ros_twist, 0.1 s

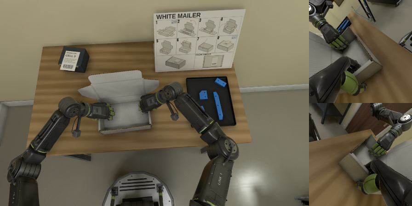R 518 -120 24, 14 3 -99, -20 98 0, 6, tips 15 36 124, 21 59 125, 4 57 123, -12 59 121, -28 58 109. L 492 102 22, 10 12 -99, -5 99 12, 36, tips 14 -22 124, 21 -72 126, 4 -72 125, -12 -73 121, -27 -75 109. Base. Camera 207 -127 938, 35 -3 -93, -7 -100 0

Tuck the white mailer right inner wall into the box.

right_twist: {linear: {x: 0.000, y: 0.000, z: 0.000}, angular: {x: 0.00, y: 0.00, z: 0.00}}
right_gripper: {position: 0.000}
right_thumb: {thumb_x: -0.001, thumb_y: 0.012, thumb_z: 0.003}
right_index: {index_x: 0.000, index_y: 0.000, index_z: 0.000}
right_middle: {middle_x: 0.000, middle_y: 0.000, middle_z: 0.000}
right_ring: {ring_x: 0.000, ring_y: 0.000, ring_z: 0.000}
right_little: {little_x: -0.001, little_y: -0.019, little_z: 0.000}
left_twist: {linear: {x: 0.000, y: 0.000, z: 0.000}, angular: {x: 0.00, y: 0.00, z: 0.00}}
left_gripper: {position: 0.038}
left_thumb: {thumb_x: 0.000, thumb_y: 0.000, thumb_z: 0.000}
left_index: {index_x: 0.000, index_y: 0.000, index_z: 0.000}
left_middle: {middle_x: 0.000, middle_y: 0.000, middle_z: 0.000}
left_ring: {ring_x: 0.000, ring_y: 0.000, ring_z: 0.000}
left_little: {little_x: 0.000, little_y: 0.000, little_z: 0.000}
cmd_vel: {linear: {x: 0.000, y: 0.000}, angular: {z: 0.00}}
